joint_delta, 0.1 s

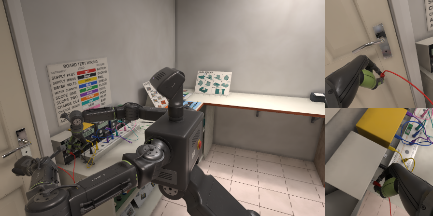R joints 92 -4 -88 47 75 -87 149, 631 49 79, 29 52 -80, 4 -85 -53, 1, tips 15 35 124, 16 57 125, 7 45 63, -10 43 56, -22 42 51. L joints 106 74 -113 113 27 -30 91, 574 306 138, 51 -29 -81, -86 -14 -50, 1, tips 15 -35 125, 16 -55 126, 6 -45 63, -10 -43 56, -22 -42 51. Torso joints 287. Base. Camera -261 756 665, 39 -86 -32, -91 -41 -2

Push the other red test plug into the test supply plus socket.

R501495501485499504491499t504527488i506472486m500500500r500500500l500500500 L499498500498500501501499t503478492i504520491r500501500l500500500 B500500500
